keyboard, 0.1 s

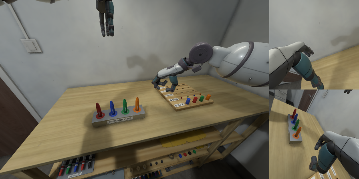R 170 283 462, 1 100 6, -88 -2 48, 16, tips 24 33 133, 26 83 135, 9 54 93. L -136 -14 555, 0 100 0, 41 0 -91, 119, tips 22 14 152, 30 -130 154, 6 -130 154. Base. Camera 1263, 0 52 86, 100 0 0

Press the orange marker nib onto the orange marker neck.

R> d22 f4 w9 i1 q1 x1
